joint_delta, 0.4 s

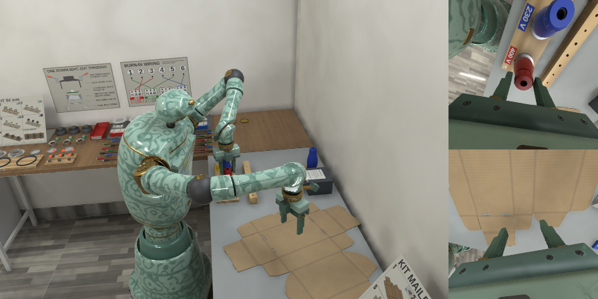R joints 124 37 -109 62 -109 112 -61, 639 -320 181, 1 1 -100, 73 -68 0, 66. L joints 146 17 -114 130 138 -70 52, 341 53 140, -1 0 -100, 89 46 0, 44. Torso joints 210. Base. Camera 655 -1305 1045, -20 85 -49, 98 20 -6

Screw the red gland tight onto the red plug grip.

R502501500502500501500500 L534489473502514538917500 T499 B500500500
